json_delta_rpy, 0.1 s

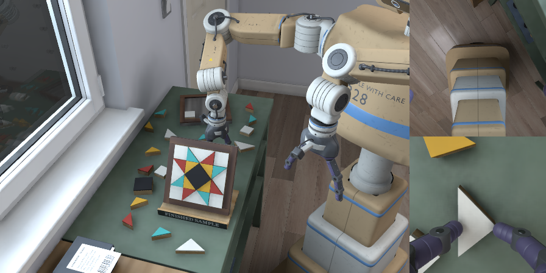R 273 -430 850, 0 0 -100, -100 9 0, 30, tips 0 -23 146, 0 23 147. L 347 -11 1073, 0 0 -100, 0 -100 0, 126, tips 0 75 146, 0 -74 147. Base. Camera 985 342 1730, -52 -61 -60, -75 66 -3

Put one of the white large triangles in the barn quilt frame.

{"right": {"grip": 0.17, "thumb": {"thumb_x": 0.0, "thumb_y": 3.4, "thumb_z": 0.0}, "index": {"index_x": 0.0, "index_y": -3.0, "index_z": 0.1}}}
